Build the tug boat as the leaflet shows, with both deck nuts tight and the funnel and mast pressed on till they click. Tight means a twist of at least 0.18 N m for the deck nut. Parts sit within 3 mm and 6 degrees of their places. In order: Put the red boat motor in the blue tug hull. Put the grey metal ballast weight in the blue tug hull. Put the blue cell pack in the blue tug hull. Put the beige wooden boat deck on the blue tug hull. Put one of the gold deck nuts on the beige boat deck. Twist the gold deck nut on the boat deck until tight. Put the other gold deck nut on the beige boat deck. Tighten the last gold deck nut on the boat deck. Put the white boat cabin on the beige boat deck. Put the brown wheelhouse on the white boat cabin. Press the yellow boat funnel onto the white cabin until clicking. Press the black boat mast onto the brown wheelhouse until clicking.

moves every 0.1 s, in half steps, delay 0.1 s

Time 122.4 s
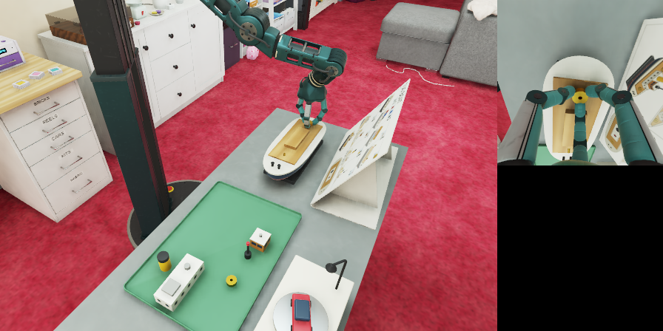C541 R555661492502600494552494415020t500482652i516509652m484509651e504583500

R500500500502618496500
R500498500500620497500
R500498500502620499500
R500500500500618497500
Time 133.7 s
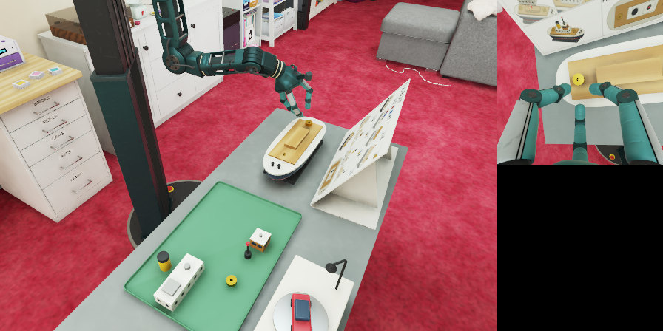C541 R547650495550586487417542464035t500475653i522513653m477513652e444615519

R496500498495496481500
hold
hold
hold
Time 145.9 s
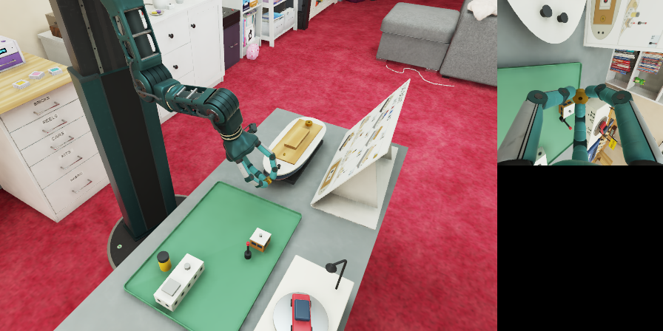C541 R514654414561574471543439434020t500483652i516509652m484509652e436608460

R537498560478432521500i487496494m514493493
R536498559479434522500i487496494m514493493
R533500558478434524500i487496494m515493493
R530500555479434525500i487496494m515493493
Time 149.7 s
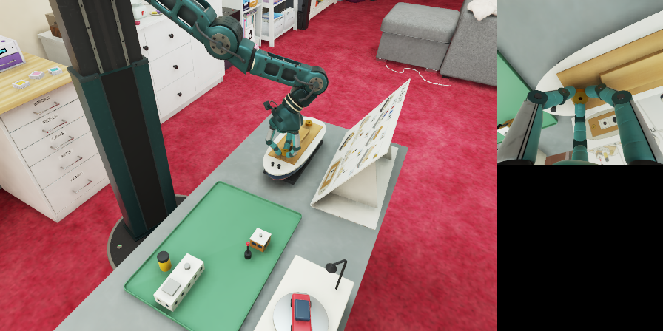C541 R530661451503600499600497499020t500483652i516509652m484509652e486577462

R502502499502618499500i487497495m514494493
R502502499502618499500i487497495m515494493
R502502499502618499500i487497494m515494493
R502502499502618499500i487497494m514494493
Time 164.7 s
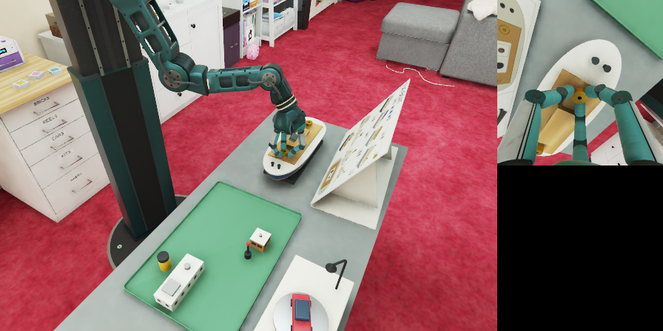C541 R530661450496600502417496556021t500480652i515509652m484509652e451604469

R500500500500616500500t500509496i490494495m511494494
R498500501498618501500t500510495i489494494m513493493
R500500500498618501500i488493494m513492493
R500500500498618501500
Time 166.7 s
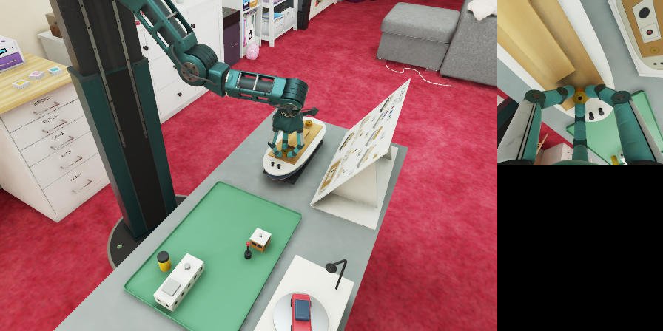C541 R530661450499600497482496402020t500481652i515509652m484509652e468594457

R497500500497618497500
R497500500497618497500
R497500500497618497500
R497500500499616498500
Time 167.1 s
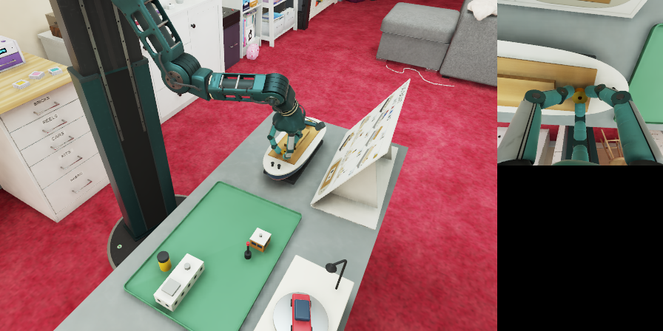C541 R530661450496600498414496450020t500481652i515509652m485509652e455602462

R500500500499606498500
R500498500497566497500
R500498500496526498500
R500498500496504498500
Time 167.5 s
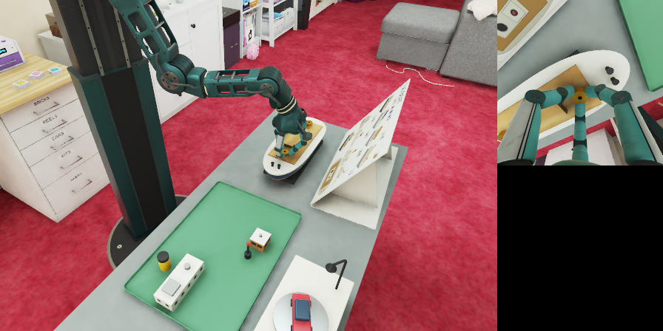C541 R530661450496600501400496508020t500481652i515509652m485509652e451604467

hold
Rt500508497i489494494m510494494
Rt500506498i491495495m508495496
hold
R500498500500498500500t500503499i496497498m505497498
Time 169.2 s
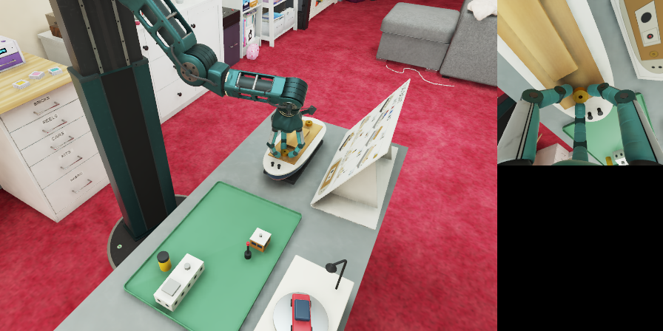C541 R530661450501600496509496401029t500477652i520511652m480511652e469593457

R500498500500384500500i501501500
R500498503500384500500m499500500
R500498503498384501500
R500498500498384501500
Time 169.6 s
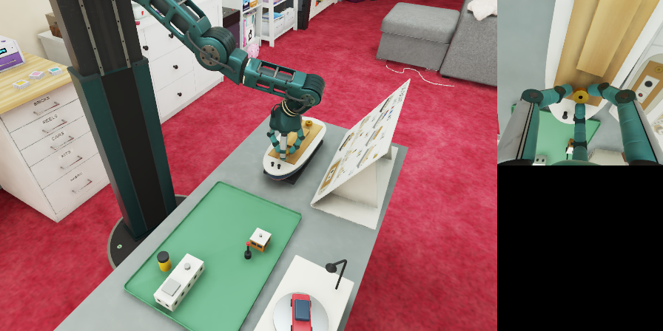C541 R530661450504600498581496442030t500477652i520512652m480512653e481582457

R500500500500384500500
R500500500500384500500
R500500500499384498500
R501500502499384498500
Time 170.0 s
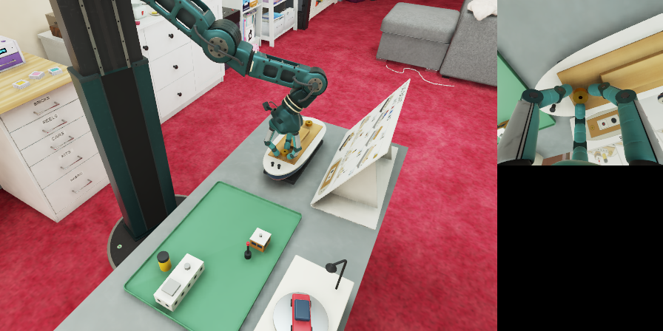C541 R530661450504600502597496523031t500477652i521512652m479512653e483581464

R501502502497384500500
R500502500497384500500
R500502500499384498500
R500500500500382500500
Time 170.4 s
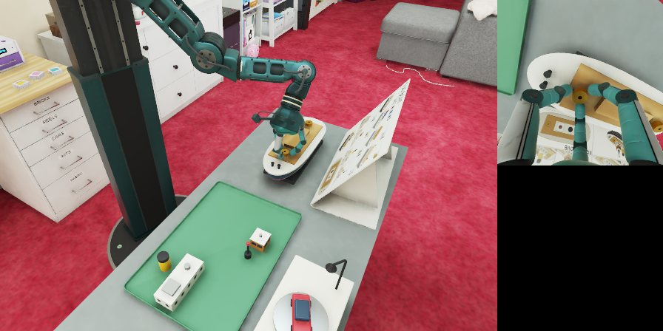C541 R530661450501600504547496588031t500477652i521512652m479512653e473592470

R497500500500384500500
R498500501500384497500
R500500500500384497500
R500500500502384499500
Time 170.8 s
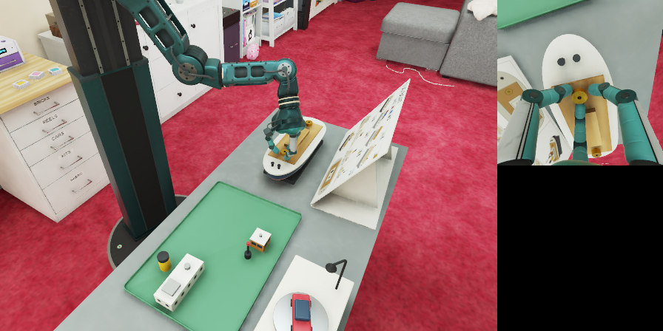C541 R530661451497600504463496593031t500477652i521512652m479512653e459601471

R500502500502388499500
R502502499500406497500
R500502497500448497500
R499500498
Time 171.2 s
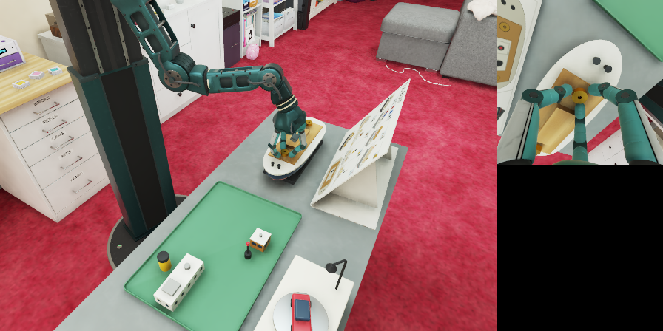C541 R530661450496600501408496539031t500477652i521512652m479512653e451604469

R498500501
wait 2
Rt500501500i499499500m502499500
Rt500505500i496498500m505497500
hold
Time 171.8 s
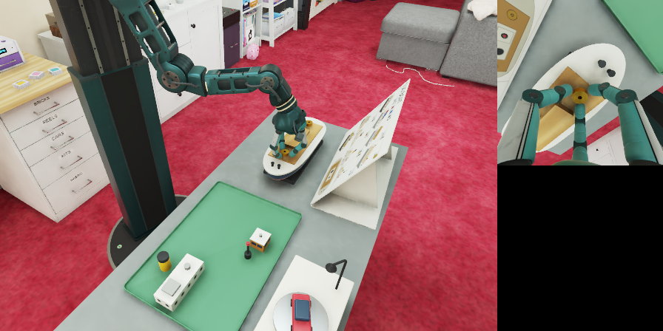C541 R530661450497600501406496533031t500477652i521512652m480512653e450605468

Rt500505500i496498500m505497500
Rt500499500i496498500
Rt500504498i496498498m505497497
Rt500508496i491495495m510494494
Rt500512495i487493493m514492492
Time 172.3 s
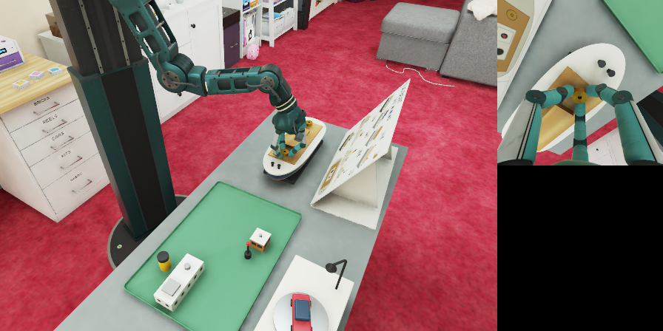C541 R530661450497600501406496533022t500480652i517510652m484509653e451605468

R500500500500502500500
R500500500500536500500
R497500500498580501500
R498500501498606501500
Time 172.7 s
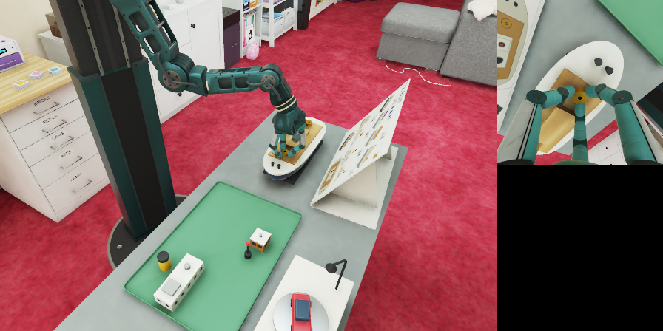C541 R530661450497600502413496550020t500481652i516509652m485509652e451605469

R500500500500616500500
R500500500500618500500
R499500498498618501500
R500500500500618503500
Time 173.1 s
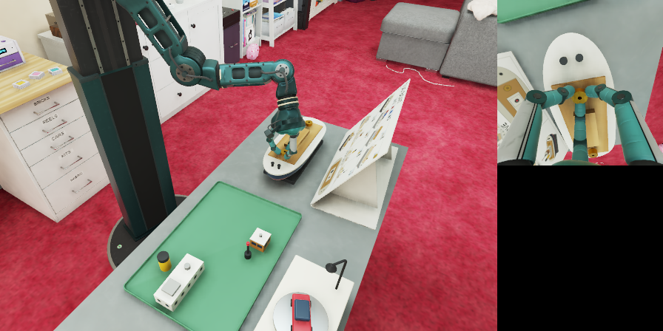C541 R530661451499600504479496598020t500481652i516509652m485509652e459601471

R500500500501618502500
R499500498500618500500
R499498498500616500500
R500498500501616502500
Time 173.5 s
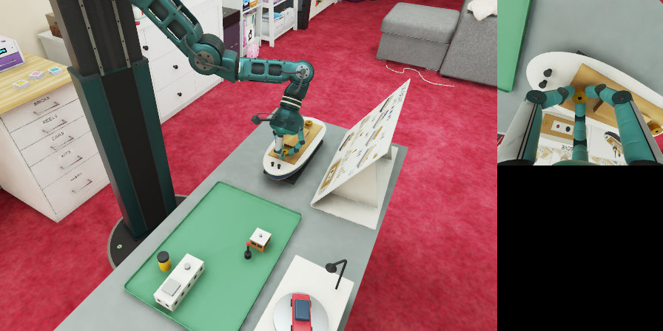C541 R530661450503600503561496579020t500482652i516509652m485509652e473592469

R500500500501618502500
R497500500501618502500
R497498500500616500500
R497498500500616500500
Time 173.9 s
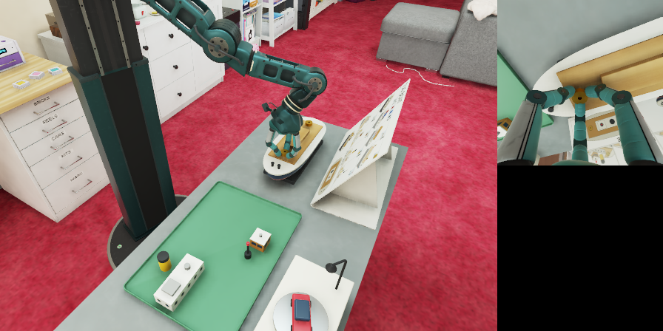C541 R530661450504600501600496505020t500482652i516509652m485509652e484580463

R497500500500618500500
R499500498502616499500
R499500498502618499500
R500500500502618499500
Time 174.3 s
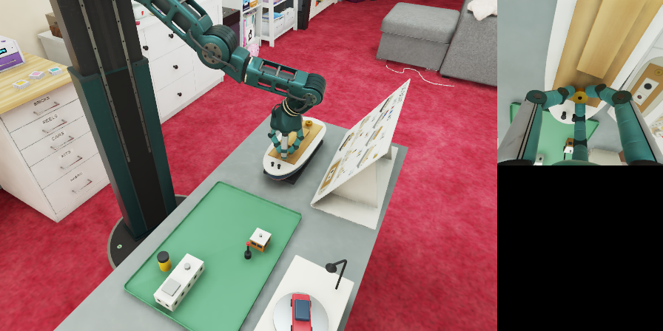C541 R530661450503600497569496428020t500482652i516509652m485509652e481582457

R500500500502618499500m512491493
R500500500500616497500m512491493
R498500501499618498500m512491493
R497500500499618498500m512491493
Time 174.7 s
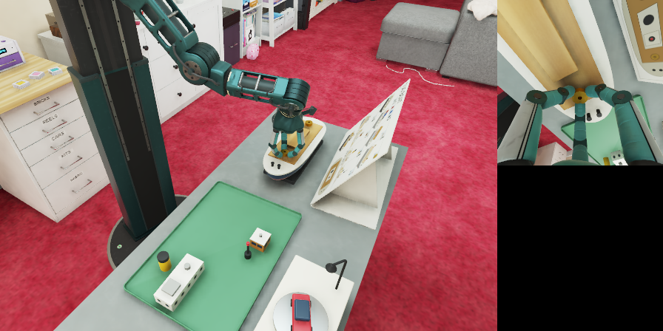C541 R530661450499600496490496401020t500482652i516509652m485509652e469593457

R497500500499618498500m512491493
R498500501497618497500m512492493
R498500501497618497500m512492493
R499500498497614497500i488492493m512492493
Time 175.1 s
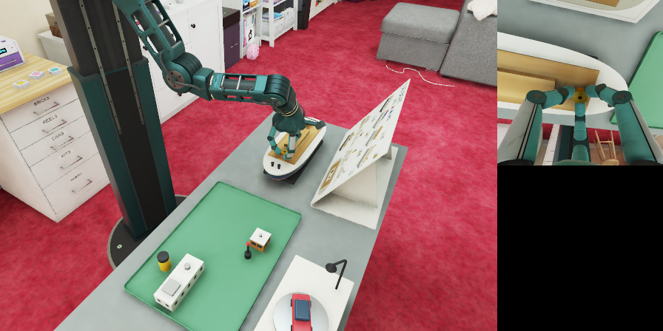C541 R530661450496600498418496443020t500482652i516509652m485509652e456601462

R499500498497610500500i489492493m511492493
R500500500496584498500i489492493m511492493
R500500500497542497500i489492494m511492494
Ri488492494m511492494
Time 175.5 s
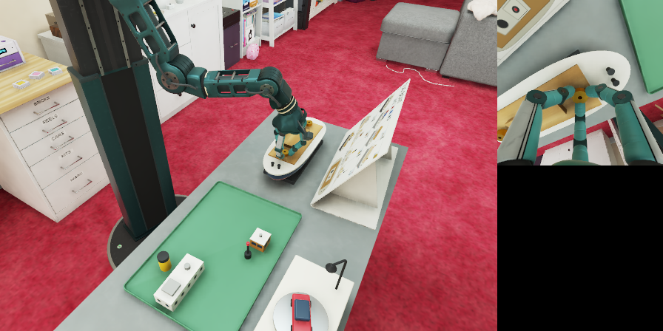C541 R530661451496600501400496507020t500482652i516509652m485509652e451604467

R500498500497502500500i488492494m511492494
R500498500i489492494m511492494
Ri489492494m511491494
R500500500499496498500t500505498i494496497m506496497
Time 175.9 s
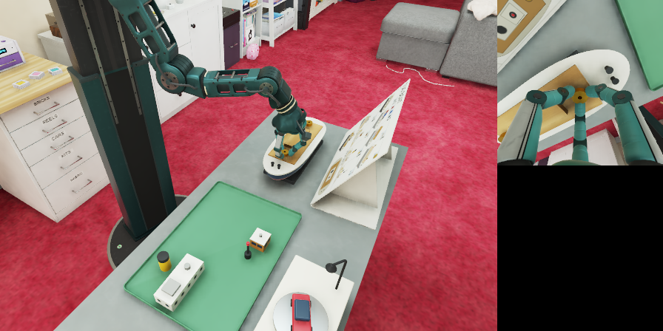C541 R530661450496600500401496509020t500482652i516509652m485509652e450605467

R500500500499490498500t500499500i499500500m501500500
R500500500500466500500i501500500m499500500
R500500500500430503500t500499500i501501500m499501500
R499500498498402501500t500498500i502501500m498501500
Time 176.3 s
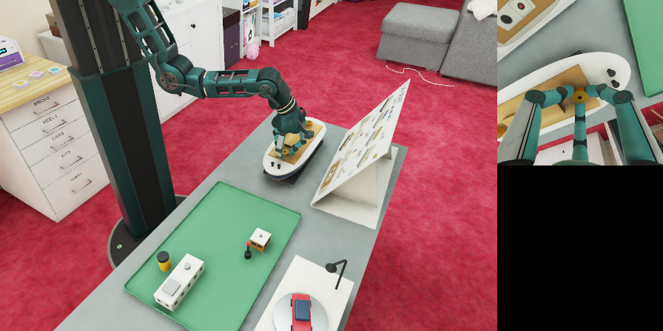C541 R530661450497600499400496491023t500479652i517510652m484509653e450605467

R499502498500388500500t500498500i502501500m498501500
R500502500500384500500
R500500500501382502500t500498500
R500500500501382502500t500498500
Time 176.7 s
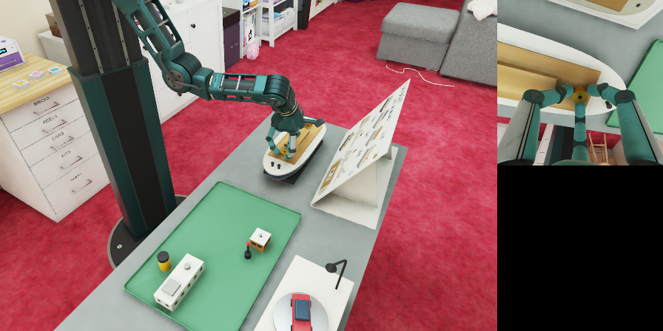C541 R530661451498600496438496422027t500478652i519511652m482510653e456601462

R502500499501382502500t500498500
R502500499500382500500
R500500500500380500500
R500500500501382502500
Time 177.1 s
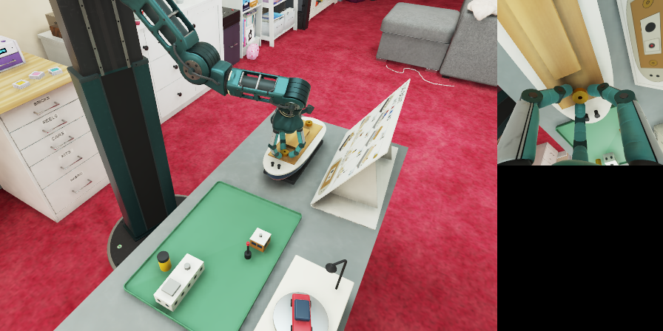C541 R530661450502600496521495402028t500477652i519511652m482511653e469592457

R500500500501384502500
R500500500500382500500
R500500500498382501500
R500500500498382501500
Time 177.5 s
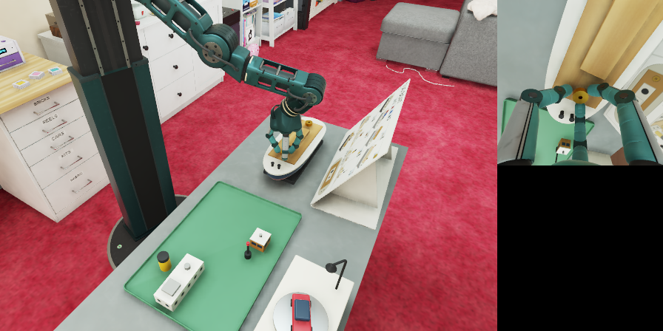C541 R530661450504600499588496452028t500477652i519511652m482511653e482581457

R501500502500382500500
R501500502500382500500
R500500500498382501500t500500501
R498500501497384500500
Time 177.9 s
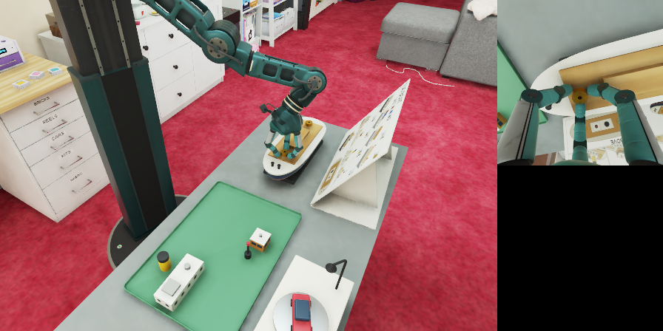C541 R530661450503600503593496536029t500476652i519511652m482511653e483581464

R498500501499382498500t500501500m498501500
R498502501499382498500
R500500500500382500500i501500500
R500500500500382500500t500499500
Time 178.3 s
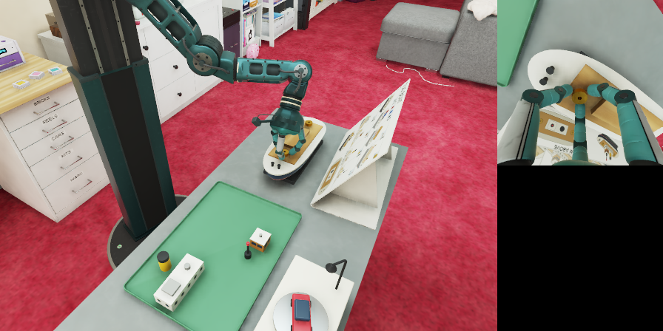C541 R530661451501600504533496594029t500477652i519511652m480511653e472593470

R500500500499382498500
R498502501499382498500
R500502500502382499500
R499502498502400499500
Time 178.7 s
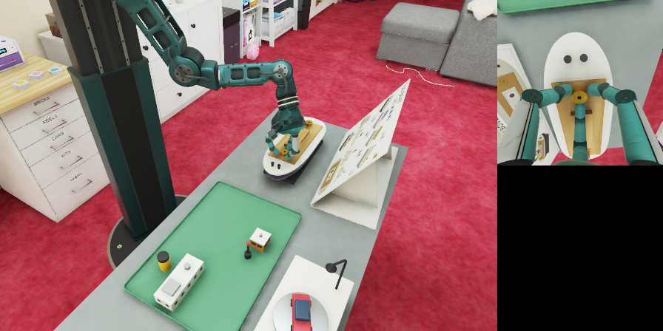C541 R530661451497600503449496586030t500476652i520512652m480512653e458601471

R500502497500446497500
hold
R500502500500498500500
hold
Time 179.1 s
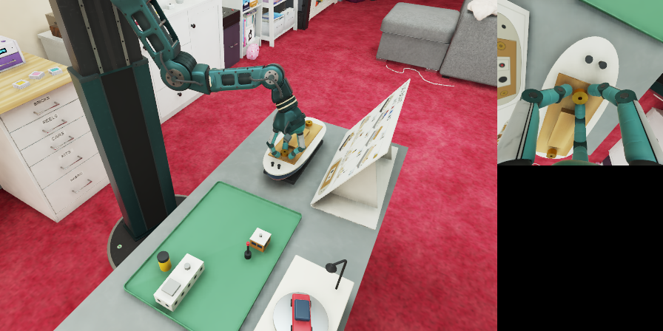C541 R530661450497600502422497563030t500477652i520512652m480512653e453604470

hold
Rt500504501i497498501m504498500
Rt500509500i492495500m505497500
Rt500510500i496498500
Rt500506500i495497500m505497500
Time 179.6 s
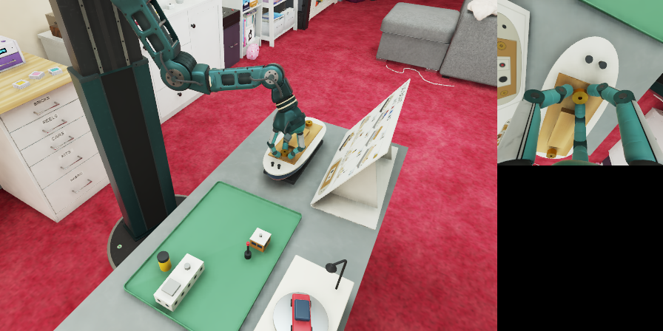C541 R530661450497600502422497563025t500480653i518510653m482510653e453604470

Rt500509495i488493493m512493493
Rt500519489i474485483m526485483
R497504503501518502500t500527483i467481473m534481473
R497502503501562502500t500528482i466481472m535480472
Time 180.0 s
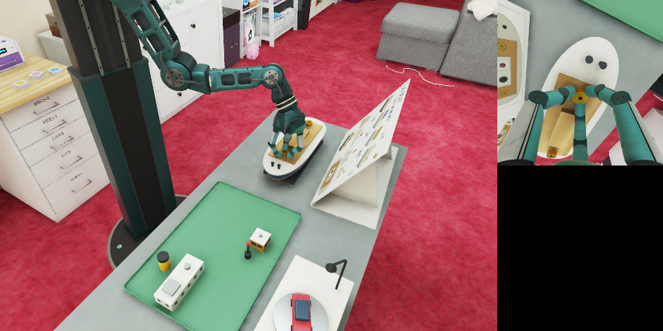C541 R530661450497600502422497563019t500483652i515509652m484509653e453604470

R498502504501600502500i466481472m535480471
R498500504500616500500m536479470
R498500504500618500500i466481472
R500500503498620501500
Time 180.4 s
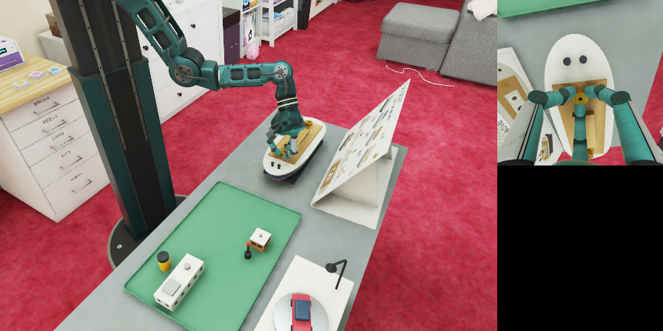C541 R530661450499600504472496596018t500484651i514508652m484509652e460601471

R500500503500620503500
R503500503501618502500
R501500502501618502500
R501500502501620502500
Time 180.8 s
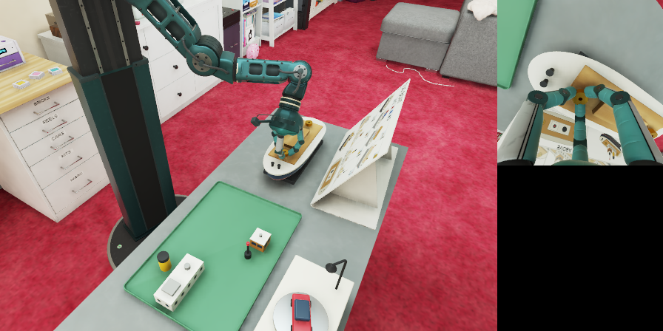C541 R530662450502600504555496583018t500484651i514508652m484509652e473591469

R503500500501620502500
R503500500501618502500
R502500499501618502500
R502500499501618502500
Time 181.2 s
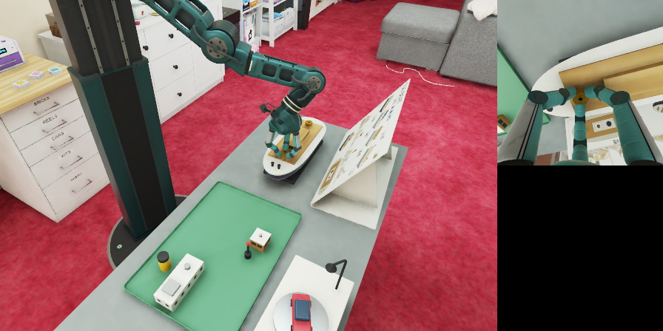C541 R530662451504600500599496512018t500484651i514508652m484509652e484580463

R502500499500620500500
R500500497502620499500
R500500497502620499500i465482472
R499500496502620499500i465482472
